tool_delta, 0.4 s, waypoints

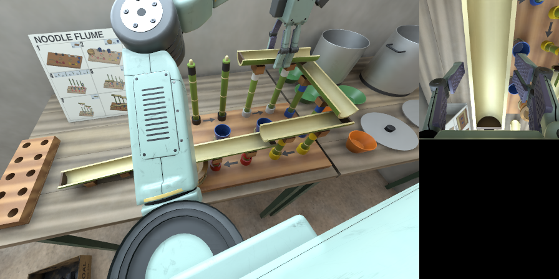R 194 253 489, 0 100 0, 20 0 -98, 72. Base. Head -22 54. Camera 509, 0 81 59, 100 0 0

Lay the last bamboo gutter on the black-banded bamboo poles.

R499501468
